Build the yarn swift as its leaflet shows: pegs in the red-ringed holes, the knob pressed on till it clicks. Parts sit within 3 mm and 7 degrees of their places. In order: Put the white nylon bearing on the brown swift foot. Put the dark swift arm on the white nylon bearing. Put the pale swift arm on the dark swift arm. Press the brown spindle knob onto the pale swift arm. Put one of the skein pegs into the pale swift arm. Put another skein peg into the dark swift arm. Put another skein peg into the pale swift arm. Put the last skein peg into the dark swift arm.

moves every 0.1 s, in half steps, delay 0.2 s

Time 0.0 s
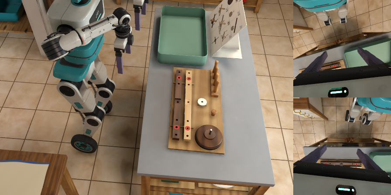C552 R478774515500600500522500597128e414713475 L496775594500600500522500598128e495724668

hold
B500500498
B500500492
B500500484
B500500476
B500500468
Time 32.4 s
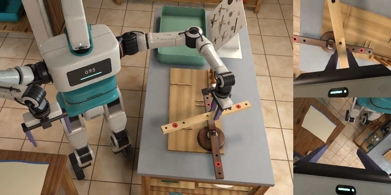C552 R411774410500600500589500546128e339713432 L589817466499600501470499596034e561752535

L525528458499526497500
L514530479499518497500
L507520492498510499500
L503506499
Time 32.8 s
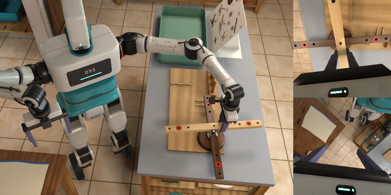C552 R411774410500600500589500546128e339714432 L596822453499600501494499600034e559753518

hold
hold
hold
hold
hold
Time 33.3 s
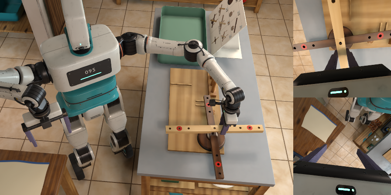C552 R411774410500600500589500546128e339714432 L597824452500600500499500600034e559754517

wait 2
L500504500
L500510500500502500500
L500516500
L500518500
L500516500
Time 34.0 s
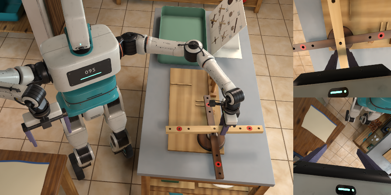C552 R411774410500600500589500546128e339714432 L597826452500600500500500600034e559755517

L498512499
L498508499
L500508500
L500512500
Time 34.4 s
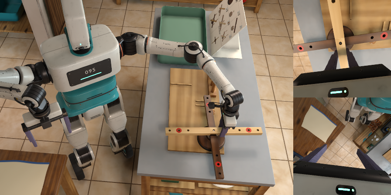C552 R411774410500600500589500546128e339714432 L597830452500600500500500600034e559757517

L500516500
L500516500
L500512500
L498508499
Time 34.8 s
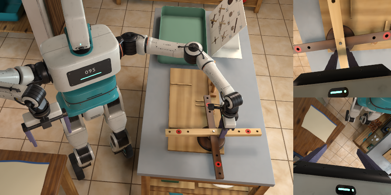C552 R411774410500600500589500546128e339714432 L597833452500600500500500600034e559758516

hold
L500500500
hold
hold
hold
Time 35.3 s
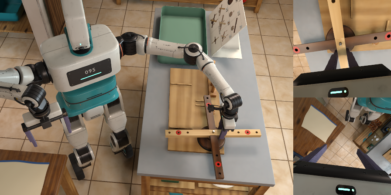C552 R411774410500600500589500546128e339714432 L597834452500600500500500600034e559759516

hold
L499500504500492500500
L500500506500484500500
L499500508500480500500
L500500506500480500500
L499500504500488500500
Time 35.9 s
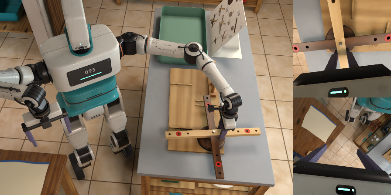C552 R411774410500600500589500546128e339714432 L597834453500600500492500600034e559758517

hold
hold
L500502500500500500517
hold
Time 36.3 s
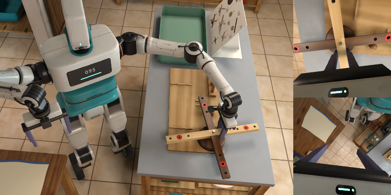C552 R411774410500600500589500546128e339714432 L596834453500600500484500599034e559758518

hold
hold
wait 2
L500496500
L500478500
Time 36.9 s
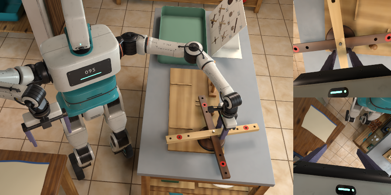C552 R411774410500600500589500546128e339714432 L596835453500600500484500599051e559759518

L500454500
L501426504500502500500
L499416515500502500497
L496458547500502500500
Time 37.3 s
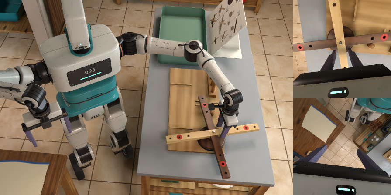C552 R411774410500600500589500546128e339714432 L596828453500600500484500599051e559757519

L493512582
L491542599502502501500
L489548600e499514599
L488548595499502502500
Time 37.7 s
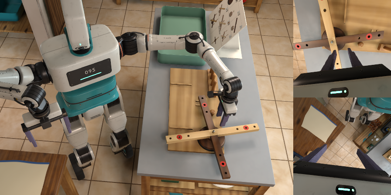C552 R411774410500600500589500546128e339714432 L595823469501600500486500599048e561755536

L491546588499502502500
L494542566
L495532539
L498518518
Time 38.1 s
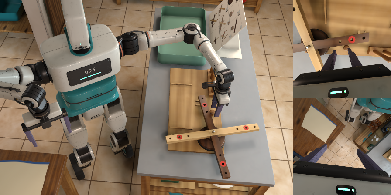C552 R411774410500600500589500546128e339714432 L593832486501600499487501599048e560758552

L498506506
hold
L500500500
hold
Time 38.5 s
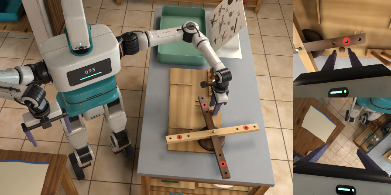C552 R411774410500600500589500546128e339714432 L593836490500600500487500599048e559760556

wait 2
L500514500500502500500
L500528500
L500530500
L501524498
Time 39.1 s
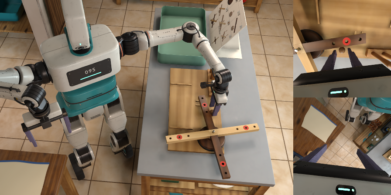C552 R411774410500600500589500546128e339713432 L593838490500600500488500599048e559760556

L500518500
L500512500
L500506500
hold
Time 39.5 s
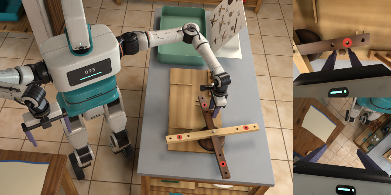C552 R411774410500600500589500546128e339713432 L593843490500600500488500599048e559761555

hold
L500500500500500500460
L500500500500500500460
L500500500500500500460
L500500500500500500460
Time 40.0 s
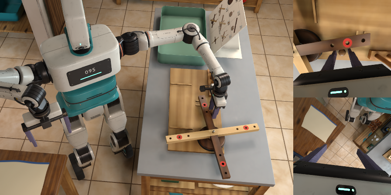C552 R411774410500600500589500546128e339713432 L593843490500600500488500599048e559761555

L500500500500500500471
hold
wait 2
L500480500
L500456500
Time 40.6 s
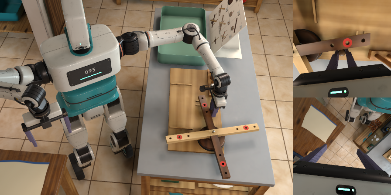C552 R411774410500600500589500546128e339713432 L593843490500600500488500599028e559761555

L498432493
L495418479
L492428449
L490448420
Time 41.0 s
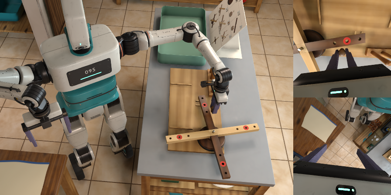C552 R411774410500600500589500546128e339713432 L593832489500600499488501599028e559760556

L487468404e511474415
L484482399e506476411
L486486402e500480409
L487492411
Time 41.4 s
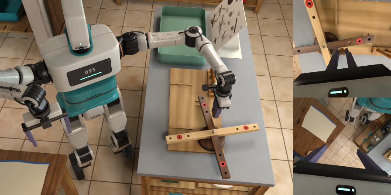C552 R411774410500600500589500546128e339713432 L590822471500600500488500599028e561755542

L491498429
L493506453
L497506478
L500502494
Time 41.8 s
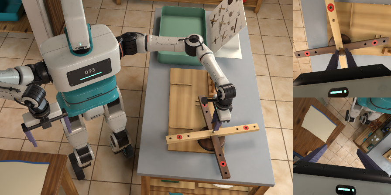C552 R411774410500600500589500546128e339714432 L587821453500600501488499599028e560752524

hold
hold
hold
hold
hold
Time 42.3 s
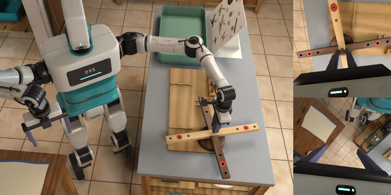C552 R411774410500600500589500546128e339713432 L587821452500600500488500599028e559753521

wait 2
L500504500
L500510500
L500510500
L500508500
L500508500
L500510500
